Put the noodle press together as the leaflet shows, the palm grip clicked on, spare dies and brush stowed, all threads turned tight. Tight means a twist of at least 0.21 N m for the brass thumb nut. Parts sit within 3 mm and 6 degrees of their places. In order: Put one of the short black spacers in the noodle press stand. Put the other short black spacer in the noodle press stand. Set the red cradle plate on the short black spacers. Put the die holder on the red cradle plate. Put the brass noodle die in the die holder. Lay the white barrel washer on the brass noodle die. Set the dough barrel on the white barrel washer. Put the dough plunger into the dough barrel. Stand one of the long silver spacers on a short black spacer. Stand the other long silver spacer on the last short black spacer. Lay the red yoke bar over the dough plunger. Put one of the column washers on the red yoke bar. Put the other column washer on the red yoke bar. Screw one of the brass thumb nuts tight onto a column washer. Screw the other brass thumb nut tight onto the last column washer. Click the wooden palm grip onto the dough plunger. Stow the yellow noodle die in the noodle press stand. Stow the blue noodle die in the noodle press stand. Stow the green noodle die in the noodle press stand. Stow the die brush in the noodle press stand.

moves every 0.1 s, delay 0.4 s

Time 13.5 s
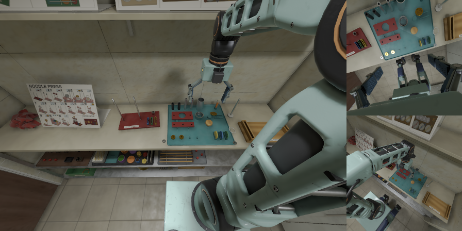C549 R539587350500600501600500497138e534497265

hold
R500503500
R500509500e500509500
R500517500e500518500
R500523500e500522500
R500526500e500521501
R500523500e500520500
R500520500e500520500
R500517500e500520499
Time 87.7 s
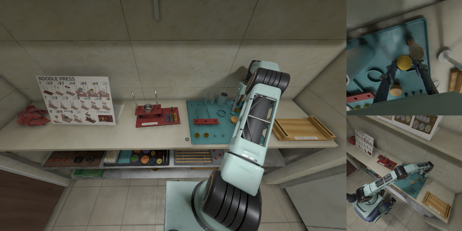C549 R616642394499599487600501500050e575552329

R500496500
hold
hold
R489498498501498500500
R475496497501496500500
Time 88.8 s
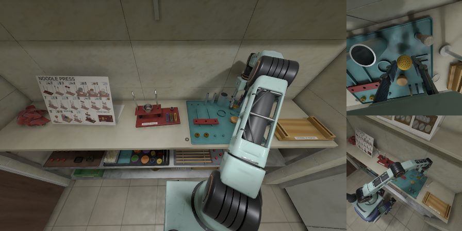C549 R603632393500599489600501506050e566535323

R448491500502493501500
R447491502502493502500
R447492504502493502500
R448492505502492502500
R448492506503492501500
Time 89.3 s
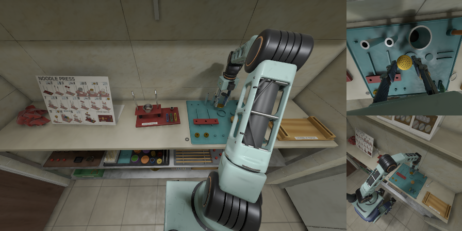C549 R577628391501600494598500518050e556524318

R449492507503492501500
R448493508502492502500
R448493510502492502500
R448492510503493502500
R448492510503493502500
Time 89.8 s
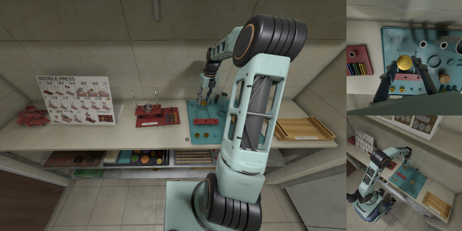C549 R545623394499600499594501533050e543518315

R448492509503493502500
R448492508503492502500
R448492506503492502500
R448493504503491502500
R448492500503491502500
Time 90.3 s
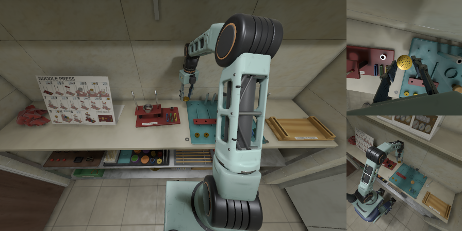C549 R516619400496600503588502547050e534519317

R449491495504491502500
R450492486503491502500
R455493477502493502500
R463493467502493502500
R470494459502493502500
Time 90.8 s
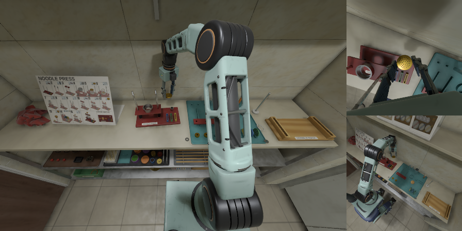C549 R487615402492599508579501561050e524521318

R477497459502493502500
R483501466501494502500
R490508480
R496514492
R499511498
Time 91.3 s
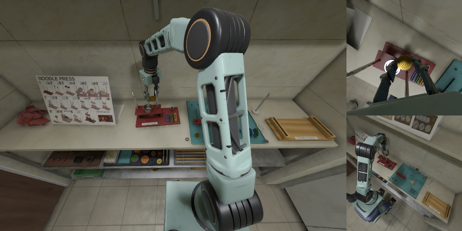C549 R467612388488599511571500571050e519515310

hold
hold
hold
R500501501499500499500
R500502501498500498500
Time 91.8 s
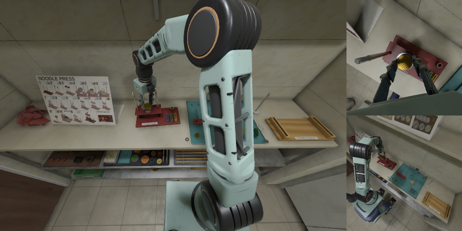C549 R461616378486598511567501574050e519512305

R499503501
R500503500
hold
R500501500500500500510
R500500500500500500509
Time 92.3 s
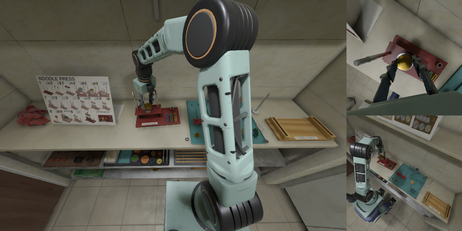C549 R461616378487599510567501574050e518513307

hold
hold
hold
hold
hold
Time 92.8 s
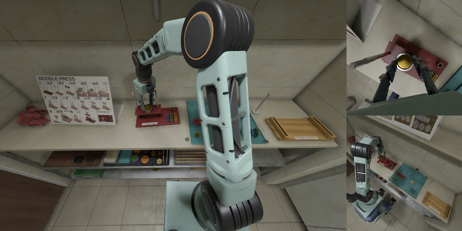C549 R461617378488599510567501574058e518513307

hold
hold
R503490502
R508482506500501500505
R517485516499507499500
R525494527498513498500
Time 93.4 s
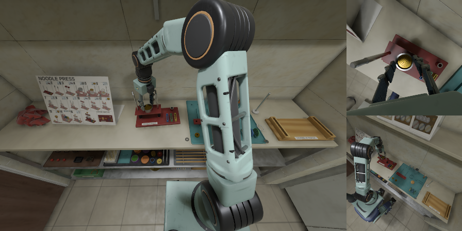C549 R461617378488599510567501574059e518513307

R531499535497516498500
R536499538497518498500
R541500533497517498500
R546500527498516498500
R547500518498516498500
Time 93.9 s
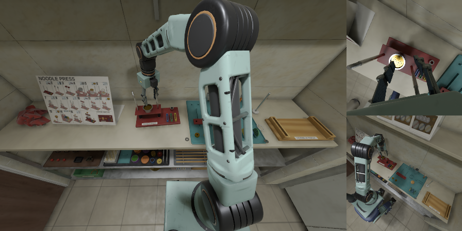C549 R470611387491599509576501565064e520515311

R546500511498516499500
R544500506497517500500
R545500503497518500500
R546501500497518500500
R549500498496518500500
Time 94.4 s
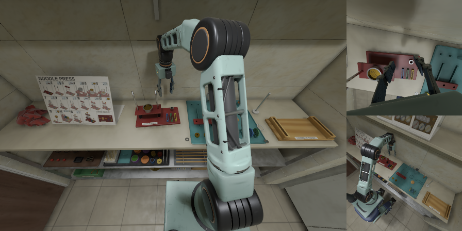C549 R492611401496600506592502540064e524520317

R552500496496518501500
R554500495496518501500
R554499494496518500500
R554500494497518500500
R553500494497517500500
